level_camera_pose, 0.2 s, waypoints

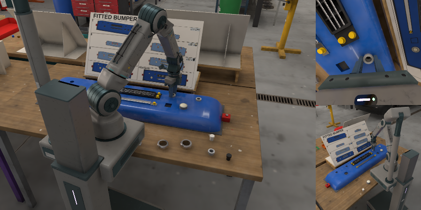R 87 807 1267, 0 100 0, 57 0 82, 31. Base. Camera 890, 0 57 82, 100 0 0
R522702567500600500557500582031 B500500500

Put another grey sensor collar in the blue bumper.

R522703567500600499557501582000
